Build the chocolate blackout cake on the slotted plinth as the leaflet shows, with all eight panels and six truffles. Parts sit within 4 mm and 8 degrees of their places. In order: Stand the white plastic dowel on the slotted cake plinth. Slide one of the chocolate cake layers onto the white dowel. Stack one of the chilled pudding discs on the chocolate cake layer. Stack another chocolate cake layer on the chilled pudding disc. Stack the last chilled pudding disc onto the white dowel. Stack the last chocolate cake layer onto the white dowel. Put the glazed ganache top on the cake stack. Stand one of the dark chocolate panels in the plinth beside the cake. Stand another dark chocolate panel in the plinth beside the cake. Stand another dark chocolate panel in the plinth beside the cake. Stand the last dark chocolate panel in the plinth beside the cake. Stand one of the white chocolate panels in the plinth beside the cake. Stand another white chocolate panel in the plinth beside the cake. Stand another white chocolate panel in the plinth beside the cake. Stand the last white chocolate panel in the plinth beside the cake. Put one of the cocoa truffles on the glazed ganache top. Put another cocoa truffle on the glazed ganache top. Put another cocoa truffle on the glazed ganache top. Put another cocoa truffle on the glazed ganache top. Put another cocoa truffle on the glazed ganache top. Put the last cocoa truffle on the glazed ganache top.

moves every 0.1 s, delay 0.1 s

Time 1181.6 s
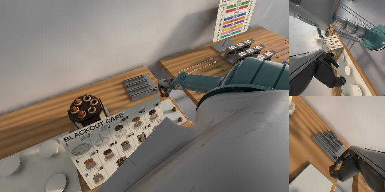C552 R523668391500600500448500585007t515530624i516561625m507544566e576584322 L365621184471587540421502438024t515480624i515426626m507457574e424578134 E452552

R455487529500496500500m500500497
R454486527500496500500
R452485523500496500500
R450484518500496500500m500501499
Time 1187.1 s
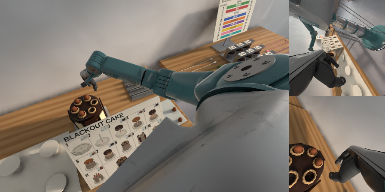C552 R436636375500600500421500562019t515524624i515571625m506544574e524587332 L365621184471587540421502438024t515480624i515426626m507457574e424578134 E452552

R540513537500496500500
R542513535500496500500
R545514530500496500500
R549515525500496500500
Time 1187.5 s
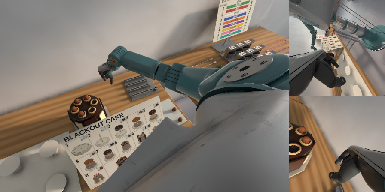C552 R454642390500600500418500557018t515524624i515571625m506544574e534584336 L365621184471587540421502438024t515480624i515426626m507457574e424578134 E452552

R551515519500496500500
R552516513500496500500
R553516508500496500500
R554517505500497500500
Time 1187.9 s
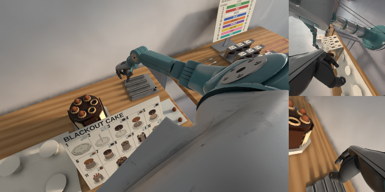C552 R475649397500600500415500552018t515524624i515571625m506544574e547584336 L365621184471587540421502438024t515480624i515426626m507457574e424578134 E452552

R554517501500497500500
R554516498500496500500
R553515493500496500500e534494493
R552516488499496500500
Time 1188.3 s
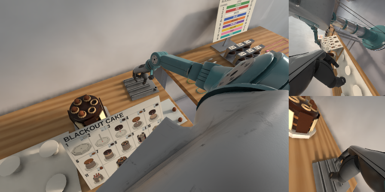C552 R498655397500600500412500548018t515524624i515571625m506544574e562582333 L365621184471587540421502438024t515480624i515426626m507457574e424578134 E452552

R551516482499496500500
R549514476500496500500
R546513471500496500500
R544513467500496500500
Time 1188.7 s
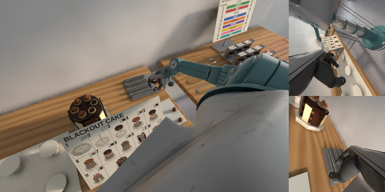C552 R520662389500600500409500542018t515524624i515571625m506544574e577580326 L365621184471587540421502438024t515480624i515426626m507457574e424578134 E452552

R543513466500496499500
R542513466500496499500
R537513470499497500500
R530514476499497500500
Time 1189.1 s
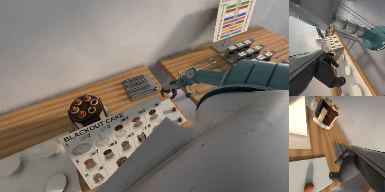C552 R538667375500600500407500537018t515524624i515571625m506544574e589578316 L365621184471587540421502438024t515480624i515426626m507457574e424578134 E452552

R521516484
R512520491
R504517496
R501509498
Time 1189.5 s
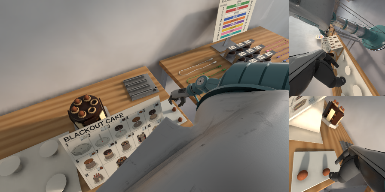C552 R545674369500600500406500535018t515524624i515571625m506544574e588583311 L365621184471587540421502438024t515480624i515426626m507457574e424578134 E452552

R500502500
hold
hold
R500507500
R500514500
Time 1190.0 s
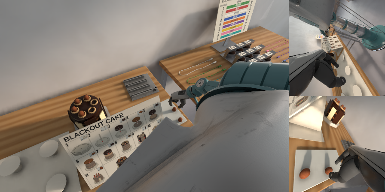C552 R545675369500600500406500535018t515524624i515571625m506544574e587584311 L365621184471587540421502438024t515480624i515426626m507457574e424578134 E452552

R499516500
R499514500
R500509500
hold
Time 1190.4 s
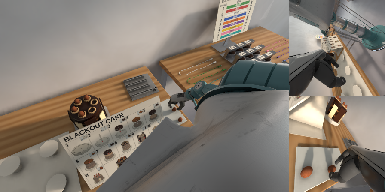C552 R545682369500600500406500535018t515524624i515571625m506544574e582589310 L365621184471587540421502438024t515480624i515426626m507457574e424578134 E452552

hold
hold
Rt500504500i500495500
hold
Rt500504500i500495500
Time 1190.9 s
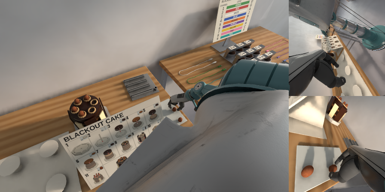C552 R545682369500600500406500535014t515526624i515567626m506544574e582589310 L365621184471587540421502438024t515480624i515426626m507457574e424578134 E452552

Rt500504500i500495500
Ri500495500
Rt500503500i500494500
Rt500499500i500498499
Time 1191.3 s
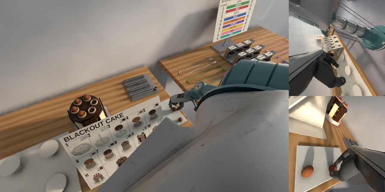C552 R545682369500600500406500535009t515529624i515563626m506544575e582589310 L365621184471587540421502438024t515480624i515426626m507457574e424578134 E452552

Rt501504499i501495498m500500499
Rt501508498i501492497m500500497
Rt501511497i501491497
R500494500i501492498m500500497e507493502
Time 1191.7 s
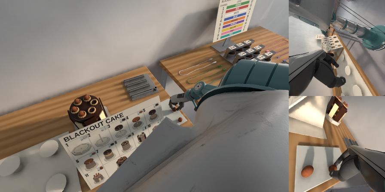C552 R545682369500600500406500535008t515530624i515561625m506544572e582588310 L365621184471587540421502438024t515480624i515426626m507457574e424578134 E452552

R500483500i501492498m500500497
R499474501i501491498m500500497
R495471502m500500497
R486470503500501500500m500500497
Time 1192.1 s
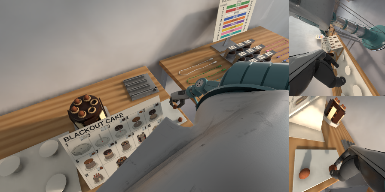C552 R544672369501600500406501535007t515530624i515561625m506544569e589580312 L365621184471587540421502438024t515480624i515426626m507457574e424578134 E452552

R476468505500503500500
R468465506500504500500m500500497e506466524
R464462507500504501500e500460532
R462461506500504501500e494456535
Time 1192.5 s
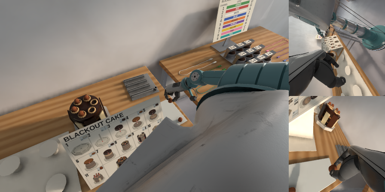C552 R532658372501600501408500540007t515530624i515561625m506545566e592566322 L365621184471587540421502438024t515480624i515426626m507457574e424578134 E452552

R461461506499504501500m500500497e489460532
R459462506499504501500e488474523
R457465504499505500500e491494511
R455470501499505500500e491517502
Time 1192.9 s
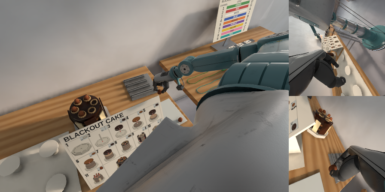C552 R515642374501600500411501545007t515530624i515561625m507545563e588555331 L365621184471587540421502438024t515480624i515426626m507457574e424578134 E452552

R452475499500505501500
R449482497500505501500
R447489494500505500500
R446494491500504500500
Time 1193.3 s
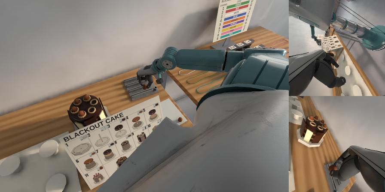C552 R494634373500600499414501551007t515530624i515561625m507545563e579571331 L365621184471587539421502438024t515480624i515426626m507457574e424578134 E452552

R446497488501504501500
R446499486500504501500
R447500483500504500500
R448500480500504500500
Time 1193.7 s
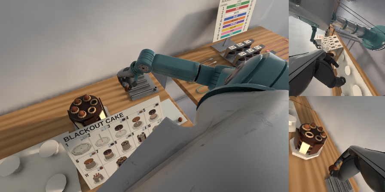C552 R468633366500600499418501557007t515530624i515561625m507545563e560586331 L365621184471587539421502438024t515480624i515426626m507457574e424578134 E452552

R450500477501504500500
R452500474501504500500
R453500471500504501500
R456500470500504501500
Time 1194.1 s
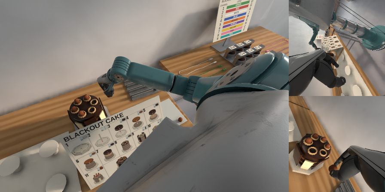C552 R450633356500600500421500561007t515530624i515561625m507545563e541594327 L365621184471587539421502438024t515480624i515426626m507457574e424578134 E452552

R459500471500504500500
R466503475500503500500
R476508481500502500500
R486514488
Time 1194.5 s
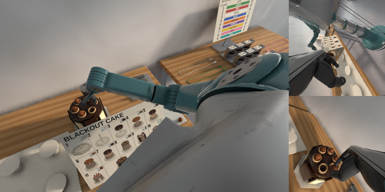C552 R436635345500600499424501565007t515530624i515561625m507545563e527598321 L365621184471587540421502438024t515480624i515426626m507457574e424578134 E452552

R493519495
R497518498
hold
R500502500
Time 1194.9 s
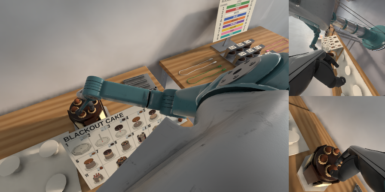C552 R434641344500600500424500565007t515530624i515561625m507545563e525599319 L365621184471587540421502438024t515480624i515426626m507457574e424578134 E452552

hold
hold
R500503500500501500500
R500505501
R500506500
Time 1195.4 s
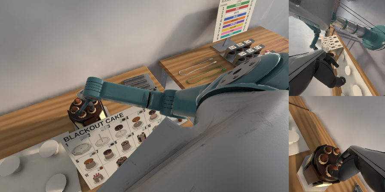C552 R434642344500600499424500565007t515530624i515561625m507545563e525599318 L365621184471587540421502438024t515480624i515426626m507457574e424578134 E452552

R500505500
hold
R500501500
hold
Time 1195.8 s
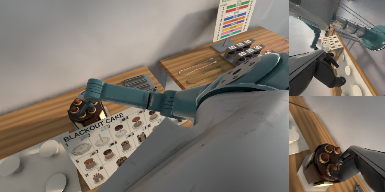C552 R434644344500600500424500565007t515530624i515561625m507545563e525599318 L365621184471587540421502438024t515480624i515426626m507457574e424578134 E452552

hold
Rt500504499i501495499
Rt500499500i500499500
Ri500501500
Rt500499500i500502500
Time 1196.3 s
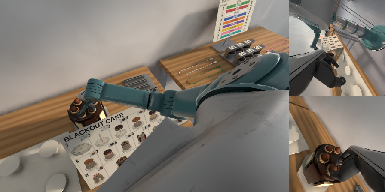C552 R434644344500600500424500565010t515529624i515562626m507545563e525599318 L365621184471587540421502438024t515480624i515426626m507457574e424578134 E452552

Rt500498500i500502500
Rt500497500i500503500
Rt500494500i500507499m500500503
Rm500499504
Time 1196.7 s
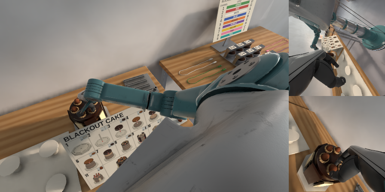C552 R434644344500600500424500565014t515526624i515566626m507544563e525599318 L365621184471587540421502438024t515480624i515426626m507457574e424578134 E452552

Rt500498501m500499508
Ri500502500m500499507
R500493500m500500506
R500481500m500500504
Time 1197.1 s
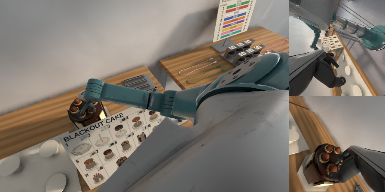C552 R434643344500600500424500565018t515523625i515571625m507543572e525599318 L365621184471587540421502438024t515480624i515426626m507457574e424578134 E452552

R502471501
R508469501
R518469501
R530469501
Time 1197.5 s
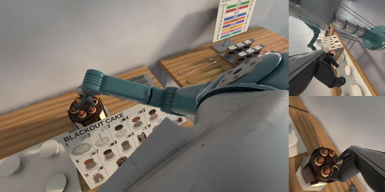C552 R438630344500600500424500565018t515524625i515571625m507543574e528598321 L365621184471587540421502438024t515480624i515426626m507457574e424578134 E452552

R539468502e532492514
R544466502
R547467502
R548469503
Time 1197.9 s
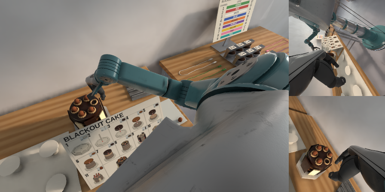C552 R455616345499600500424500565018t515524625i515571625m507543574e543594327 L365621184471587540421502438024t515480624i515426626m507457574e424578134 E452552

R550473503
R553478503
R556484503
R558490503
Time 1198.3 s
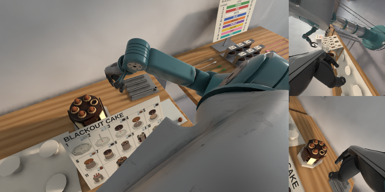C552 R477606347500600500424500565018t515524625i515571625m507543574e564586329 L365621184471587540421502438024t515480624i515426626m507457574e424578134 E452552

R557495503e561478480
R557499503e553490464
R557505503e546499452
R556512503500500499500
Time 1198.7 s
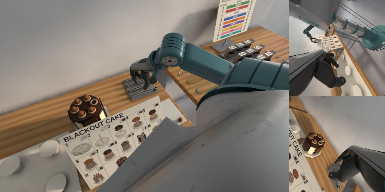C552 R504606348499600499424500565018t515524625i515571625m507543574e587580315 L365621184471587540421502438024t515480624i515426626m507457574e424578134 E452552

R554521504
R550530504
R544538503
R537545502
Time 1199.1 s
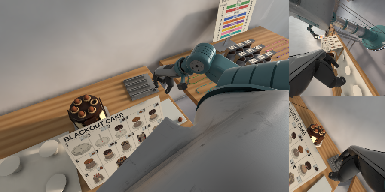C552 R522617349499600499424500565018t515524625i515571625m507543574e598581292 L365621184471587540421502438024t515480624i515426626m507457574e424578134 E452552

R531549502
R529550501
R528550501
R528551501
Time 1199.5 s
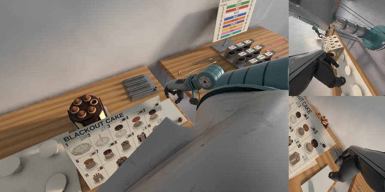C552 R536641350500600499424500565018t515524625i515571625m507543574e599581281 L365621184471587540421502438024t515480624i515426626m507457574e424578134 E452552

R528551501
R528550502
R526549502
R524548502
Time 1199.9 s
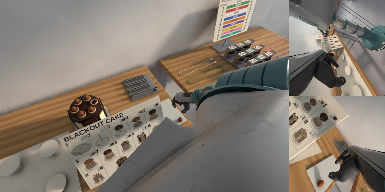C552 R546660350500600499424500565018t515524625i515571625m507543574e599582281 L365621184471587540421502438024t515480624i515426626m507457574e424578134 E452552

R519543501
R511535500
R504523500
R501511500
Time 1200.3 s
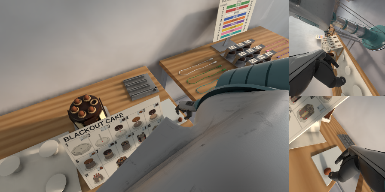C552 R552675351500600500424500565018t515524625i515571625m507543574e596585284 L365621184471587540421502438024t515480624i515426626m507457574e424578134 E452552

hold
hold
hold
R499506500
R499512500
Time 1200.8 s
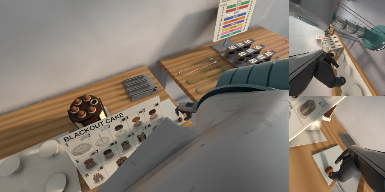C552 R552676351500600500424500565018t515524625i515571625m507543574e595586284 L365621184471587540421502438024t515480624i515426626m507457574e424578134 E452552

R499515500
R499514500
R500509500
hold
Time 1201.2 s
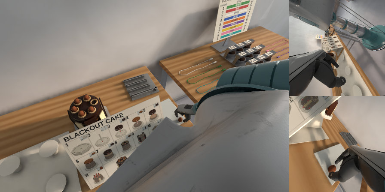C552 R551682351500600500424500565018t515524625i515571625m507543574e592589285 L365621184471587540421502438024t515480624i515426626m507457574e424578134 E452552

hold
hold
Rt500507499i500497500
hold
Ri500497500
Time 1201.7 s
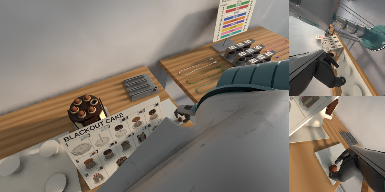C552 R551682351500600500424500565013t515528624i516569625m507543574e592589285 L365621184471587540421502438024t515480624i515426626m507457574e424578134 E452552

Rt500504500i500497500
Ri500497500
Rt500503500i500497500
Rt500504500i500496500
Rt500501500i499500500
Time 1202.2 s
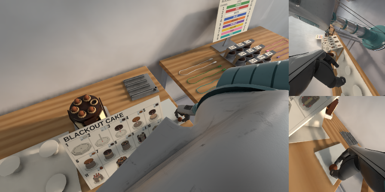C552 R551682351500600500424500565008t515532624i516566625m507543574e592589285 L365621184471587540421502438024t515480624i515426626m507457574e424578134 E452552

Rt500504499i500496499m500500499
Rt501508497i501492498m500500497
R500494500t501509497i502491497
R500483500t501510497i502490497m500500497
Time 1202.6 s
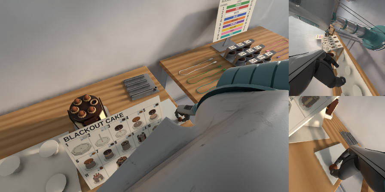C552 R552681351500600500424500565006t515533624i516565625m507543572e593589285 L365621184471587540421502438024t515480624i515426626m507457574e424578134 E452552

R498474501m500500497
R495471503m500500497
R487469507500501500500m500500497
R477467512500503500500e498502497
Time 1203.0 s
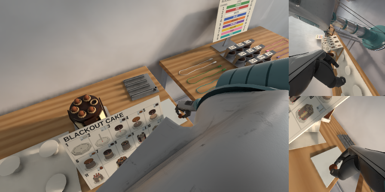C552 R549669352500600500425500566005t515534624i516564625m507543568e597584284 L365621184471587540421502438024t515480624i515426626m507457574e424578134 E452552

R469464515500504500500m500500497
R466462516500504500500
R465461517500504500500m500500497
R464461518500504500500
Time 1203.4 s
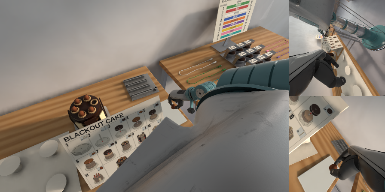C552 R535653359500600500428500570005t515534624i516564625m507543565e593588286 L365621184471587540421502438024t515480624i515426626m507457574e424578134 E452552

R462462517500504500500
R459465515500504500500m500501498
R455470513500505501500
R451476512500505501500
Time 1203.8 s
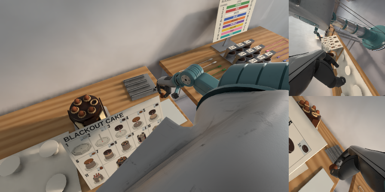C552 R518639365500600500433500574006t515534624i516564625m507544563e585593296 L365621184471587540421502438024t515480624i515426626m507457574e424578134 E452552

R448483510500504500500
R445489507500504500500
R444495504500504500500e451518519
R444498502500504500500
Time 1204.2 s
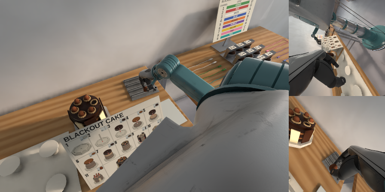C552 R495634368500600500438501579006t515534624i516564625m507544563e567600307 L365621184471587539421502438024t515480624i515426626m507457574e424578134 E452552

R443499500500504501500
R443500498501504501500
R444500494501504500500
R445500491500504500500
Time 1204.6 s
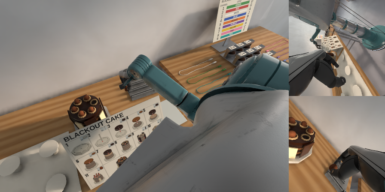C552 R471633367501600500443500582006t515534624i516564625m507544563e545604311 L365621184471587539421502438024t515480624i515426626m507457574e424578134 E452552

R445500487500504501500
R446500484500504501500
R448500482500503500500e458495499
R451500482500503500500e464491505
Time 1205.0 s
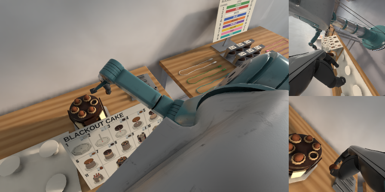C552 R448633361500600499448501585006t515534624i516564625m507544563e525604310 L365621184471587539421502438024t515480624i515426626m507457574e424578134 E452552

R459503485501503500500e473489508
R470508489500503501500e482491507
R482514493e491494507
R491519496e498497504
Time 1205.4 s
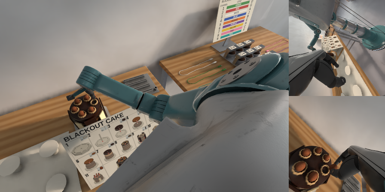C552 R435637356500600500451500587006t515534624i516564625m507544563e516600313 L365621184471587540421502438024t515480624i515426626m507457574e424578134 E452552

R497517499e501499501
R500509500
hold
hold
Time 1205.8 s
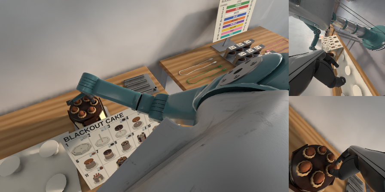C552 R434641356500600500451500587006t515534624i516564625m507544563e516600313 L365621184471587540421502438024t515480624i515426626m507457574e424578134 E452552

hold
R501503500
R501505499
R501506499
R500505499
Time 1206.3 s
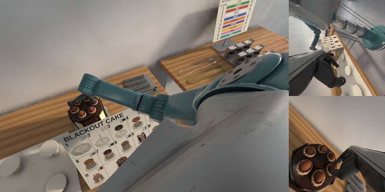C552 R434643356500600500451500587006t515534624i516564625m507544563e517600313 L365621184471587540421502438024t515480624i515426626m507457574e424578134 E452552

hold
R500501500
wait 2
Rt500505499i500496499
Rt499500500i500499500
